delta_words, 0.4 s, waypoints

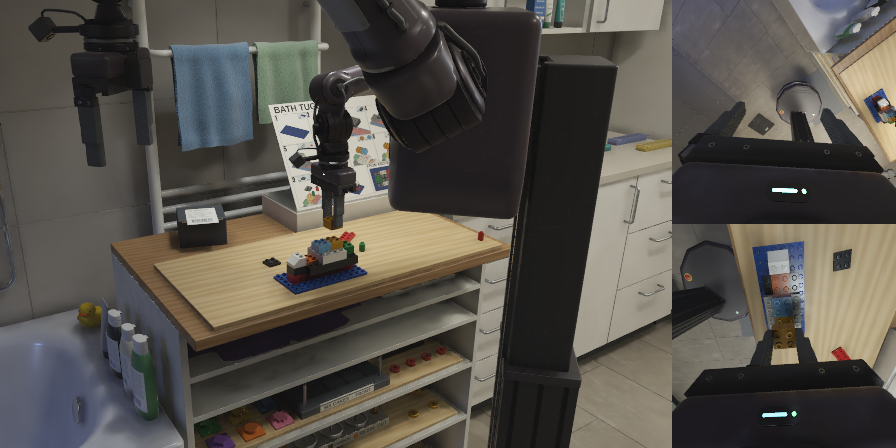R -1 473 1307, 0 100 0, -56 0 83, 30. L -277 193 805, 0 100 0, 21 0 98, 110. Base. Camera 618, 0 35 94, 100 -1 0

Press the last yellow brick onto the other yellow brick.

R right 1 down 16 away 2 close 30 L left 1 B500500500
